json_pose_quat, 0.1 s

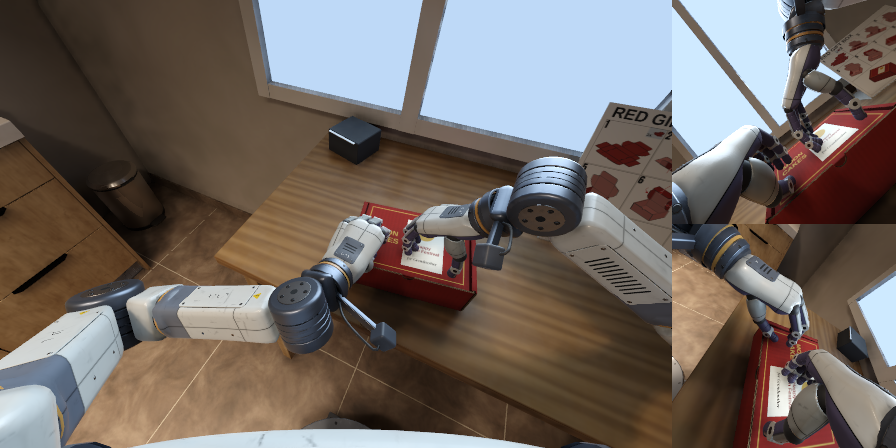R 405 -174 95, -6 -8 -100, 66 75 -10, 66, tips 15 5 125, 21 89 125, 4 84 125, -13 89 122, -27 90 109. L 430 -75 97, 53 -32 -79, -67 41 -62, 16, tips 15 -33 123, 21 -65 126, 4 -64 125, -13 -65 121, -28 -67 109. Base. Head 0 50. Camera 125 0 528, 65 0 -76, 0 -100 0
{"right": {"position": [0.405, -0.174, 0.095], "rotation": [0.013, -0.352, -0.935, 0.048], "gripper": 0.066, "thumb": [0.015, 0.005, 0.125], "index": [0.021, 0.089, 0.125], "middle": [0.004, 0.084, 0.125], "ring": [-0.013, 0.089, 0.122], "little": [-0.027, 0.090, 0.109]}, "left": {"position": [0.430, -0.075, 0.097], "rotation": [0.161, -0.462, 0.824, -0.285], "gripper": 0.016, "thumb": [0.015, -0.033, 0.123], "index": [0.021, -0.065, 0.126], "middle": [0.004, -0.064, 0.125], "ring": [-0.013, -0.065, 0.121], "little": [-0.028, -0.067, 0.109]}, "base": [0.000, 0.000, 0.000], "head": [0.000, 0.872]}

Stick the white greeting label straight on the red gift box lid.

{"right": {"position": [0.434, -0.178, 0.090], "rotation": [0.021, -0.349, -0.935, 0.057], "gripper": 0.070, "thumb": [0.015, 0.005, 0.124], "middle": [0.006, 0.090, 0.127], "little": [-0.027, 0.091, 0.109]}, "left": {"position": [0.431, -0.076, 0.094], "rotation": [0.160, -0.464, 0.824, -0.284], "gripper": 0.025, "thumb": [0.015, -0.025, 0.125], "index": [0.021, -0.065, 0.125]}}
